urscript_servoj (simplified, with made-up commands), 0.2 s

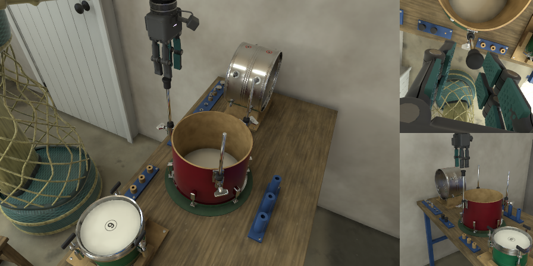R joints 103 49 74 89 99 84 -113, 827 -318 1170, 0 0 -100, -46 -89 0, 38. Torso joints 820. Base. Camera 904 -972 1556, 2 71 -70, 100 0 2
servoj([1.8020, 0.8511, 1.2961, 1.5612, 1.7192, 1.4729, -1.9761])
rq_move(168)
set_torso([0.820])
set_base([0.000, 0.000, 0.0000])

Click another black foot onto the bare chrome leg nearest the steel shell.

servoj([1.7746, 0.7995, 1.3146, 1.5379, 1.7119, 1.4686, -1.9456])
set_torso([0.821])
set_base([0.000, 0.000, -0.0001])
